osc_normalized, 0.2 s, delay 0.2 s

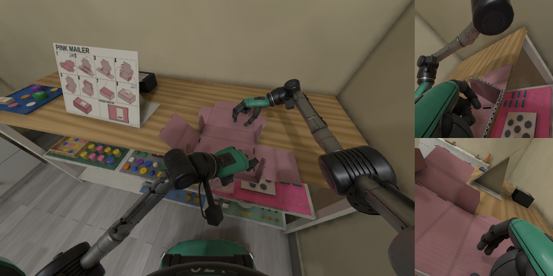R 605 -151 25, -12 35 -93, 27 91 31, 35, tips 15 23 124, 23 72 125, 6 73 125, -9 40 66, -21 39 59. L 331 -99 47, 15 -30 -94, -40 85 -34, 29, tips 17 -17 107, 16 -77 108, 7 -44 74, -10 -41 66, -21 -39 59. Base. Head 0 41. Camera 137 1 439, 66 0 -75, 0 -100 0

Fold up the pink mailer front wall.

[0.000, 0.000, 0.000, 0.000, 0.000, 0.000, 0.05, -0.002, -0.008, 0.001, 0.000, 0.000, 0.000, 0.000, 0.000, 0.000, 0.000, 0.000, 0.000, 0.000, 0.000, 0.000, 0.135, -0.027, 0.202, 0.012, 0.010, 0.057, 0.40, 0.000, 0.000, 0.000, 0.000, 0.000, 0.000, 0.000, 0.000, 0.000, 0.000, 0.000, 0.000, 0.000, 0.000, 0.000, 0.000, 0.000, 0.000, 0.000, 0.000]
